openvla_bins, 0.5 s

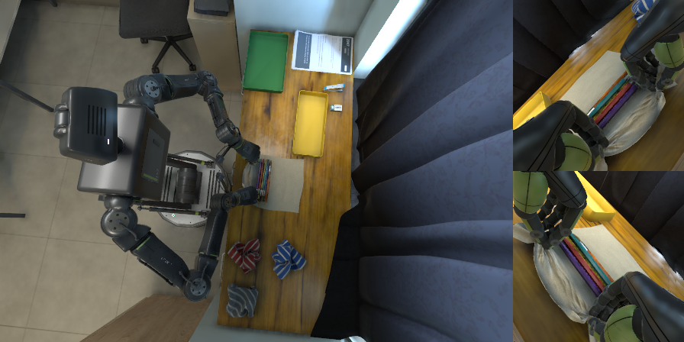R -36 100 1162, 0 14 99, 96 -29 4, 0, tips 16 41 122, 21 55 124, 5 57 123, -13 55 122, -28 57 110. L -29 -45 1169, 0 24 97, -91 -41 11, 0, tips 14 -49 121, 21 -53 125, 4 -53 124, -12 -49 122, -28 -51 109. Base. Camera 1922, 0 -20 -98

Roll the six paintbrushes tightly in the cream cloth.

128 128 125 128 128 128 0 129 133 125 128 125 127 128 125 127 128 126 128 128 126 128 128 128 128 128 128 128 0 128 128 128 128 128 128 128 128 128 128 128 128 128 128 128 128 128 128
